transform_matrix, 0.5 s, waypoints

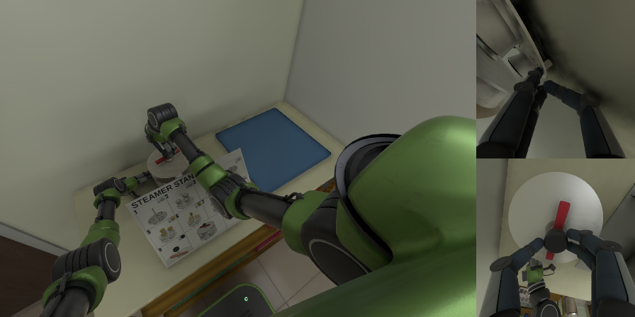R 734 -89 176, 0 -1 -100, -88 -47 0, 34, tips 0 -27 145, 12 25 146, -12 23 147. L 782 21 22, 41 -77 -48, 31 62 -72, 0, tips 0 -9 135, 12 -28 158, -12 -12 156. Base. Head -33 51. Camera 97 -41 838, 52 -34 -78, -54 -84 0
right matrix: 0.469 -0.883 -0.002 0.734 -0.883 -0.469 -0.006 -0.089 0.004 0.004 -1.000 0.176; gripper: 0.034; thumb: 0.000 -0.027 0.145; index: 0.012 0.025 0.146; middle: -0.012 0.023 0.147
left matrix: -0.856 0.315 0.410 0.782 -0.143 0.619 -0.773 0.021 -0.497 -0.720 -0.485 0.022; gripper: 0.000; thumb: 0.000 -0.009 0.135; index: 0.012 -0.028 0.158; middle: -0.012 -0.012 0.156
base: 0.000 0.000 0.000
head: -0.576 0.898

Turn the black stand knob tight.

right matrix: 0.995 0.100 -0.001 0.733 0.100 -0.995 -0.005 -0.089 -0.001 0.005 -1.000 0.176; gripper: 0.042; thumb: 0.000 -0.030 0.145; index: 0.012 0.029 0.146; middle: -0.012 0.030 0.147
left matrix: -0.858 0.313 0.407 0.780 -0.134 0.629 -0.766 0.021 -0.496 -0.712 -0.498 0.016; thumb: 0.000 -0.011 0.134; index: 0.012 -0.010 0.155; middle: -0.012 -0.010 0.155
head: -0.579 0.898
